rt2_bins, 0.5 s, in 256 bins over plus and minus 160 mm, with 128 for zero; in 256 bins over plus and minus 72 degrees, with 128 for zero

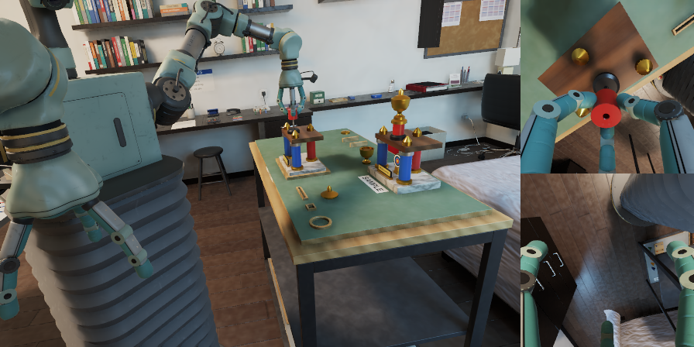R 354 -147 233, 0 0 -100, 0 100 0, 142, tips 0 -82 147, 71 41 147, -71 41 147. L 88 707 244, 0 1 -100, 64 -77 0, 28, tips 0 20 146, 20 -11 146, -20 -12 146. Base. Camera 749 -233 463, -63 69 -37, 76 64 -10

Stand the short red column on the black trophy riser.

0 128 128 128 128 128 128 0 128 128 128 128 128 128 128 128 128 128 129 107 128 128 128 231 128 128 128 127 127 128 128 128 128 128 128 128
